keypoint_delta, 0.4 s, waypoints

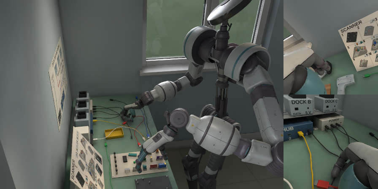R -111 1172 1692, -26 91 -32, -72 3 69, 14, tips 24 34 133, 26 83 135, 9 55 92. L 55 859 911, 0 100 0, 89 0 46, 119, tips 21 13 152, 30 -130 154, 6 -130 154. Base. Camera 1911, 0 49 87, 100 -1 0

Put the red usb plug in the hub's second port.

R487522491505499497498500503t500500500i500500500m500500500 L500500500t500500500 B500500500
